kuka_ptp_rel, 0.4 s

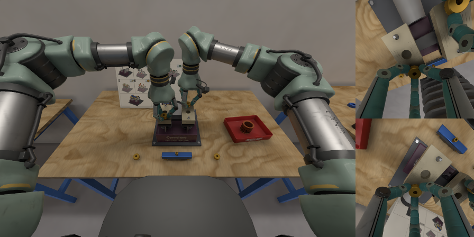R joints 101 15 -88 78 -121 119 109, 547 -47 186, 0 0 -100, -8 100 0, 22, tips 0 -18 146, 17 10 146, -17 9 146. L joints 108 22 -96 101 -107 107 -42, 466 58 185, 0 0 -100, 8 -100 0, 21, tips 0 18 146, 16 -11 146, -16 -9 146. Torso joints 292. Base. Head 0 45. Camera 108 0 529, 70 0 -71, 0 -100 0

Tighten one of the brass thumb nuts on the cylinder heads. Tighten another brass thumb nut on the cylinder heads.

R: PTP_REL {A1 0.29, A2 0.01, A3 -0.51, A4 -0.03, A5 0.72, A6 -0.57, A7 -4.18}
R: GRIP(8.7)
R: SET_thumb({thumb_x 0.0, thumb_y -11.8, thumb_z 4.7})
R: SET_index({index_x 15.7, index_y 7.5, index_z 7.6})
R: SET_middle({middle_x -15.6, middle_y 7.1, middle_z 7.6})
L: PTP_REL {A1 -0.29, A2 -0.02, A3 0.32, A4 -0.29, A5 -0.16, A6 0.48, A7 4.25}
L: GRIP(8.4)
L: SET_thumb({thumb_x 0.0, thumb_y 15.9, thumb_z 6.7})
L: SET_index({index_x 19.3, index_y -14.8, index_z 12.0})
L: SET_middle({middle_x -20.2, middle_y -7.8, middle_z 10.5})
